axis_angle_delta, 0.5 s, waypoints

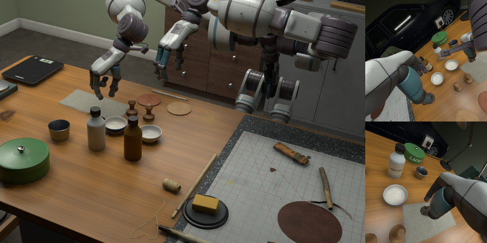R 703 -428 1007, 0 0 -100, 81 -59 0, 9, tips 21 37 154, 23 79 155, 9 54 93. L 660 -200 1141, 1 0 -100, -98 18 -1, 72, tips 21 -12 153, 30 -104 155, 6 -104 155. Camera 1947 360 1840, -78 -31 -54, -40 91 6

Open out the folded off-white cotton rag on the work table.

right position: -4.0 -13.6 -0.3; rotation: 0.00 -0.04 1.00 32.9; thumb: 0.0 0.0 0.0; index: 0.0 0.0 0.0; middle: 0.0 0.0 0.0
left position: 0.0 -0.1 0.0; rotation: 1.00 0.00 -0.04 0.1; gripper: 7.2; thumb: 0.0 0.0 0.0; index: 0.0 -0.1 0.0; middle: 0.0 0.0 0.0
